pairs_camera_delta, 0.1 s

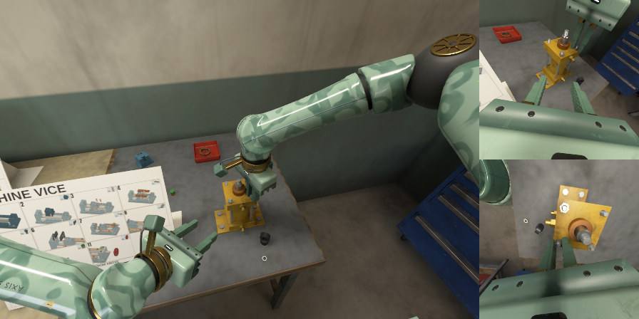R 37 98 562, 0 72 69, -56 -57 60, 13. L -86 167 473, 47 -16 87, 84 37 -39, 48. Base. Head -13 44. Camera 620, 0 -72 -69

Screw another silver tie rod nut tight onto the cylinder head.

R: position x=-2 y=-2 z=-1 rotation rx=+0.0 ry=-0.3 rz=+0.4 grip=+10 | L: position x=+0 y=+0 z=+0
